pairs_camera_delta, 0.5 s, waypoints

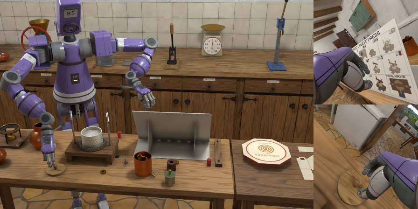R -539 296 1892, 2 90 44, 13 43 -89, 40, tips 15 21 124, 24 74 125, 6 78 125, -10 40 67. L -53 14 2154, 32 95 4, -52 14 84, 17, tips 15 -31 124, 21 -63 125, 4 -63 125, -13 -64 122. Base. Camera 1959, -2 -90 -43

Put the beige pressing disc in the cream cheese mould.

R: position x=+7 y=+18 z=+9 rotation rx=-0.1 ry=+0.0 rz=+0.0 grip=-8 thumb thumb_x=+0 thumb_y=+2 thumb_z=+0 index index_x=+0 index_y=-4 index_z=+0 middle middle_x=+0 middle_y=-8 middle_z=+0 ring ring_x=+0 ring_y=+0 ring_z=+0 | L: position x=+0 y=+0 z=+0 grip=+1 thumb thumb_x=+0 thumb_y=+0 thumb_z=+0 index index_x=+0 index_y=+0 index_z=+0 middle middle_x=+0 middle_y=+0 middle_z=+0 ring ring_x=+0 ring_y=+0 ring_z=+0 | base forward=+0 left=+0 turn_left=+0.0
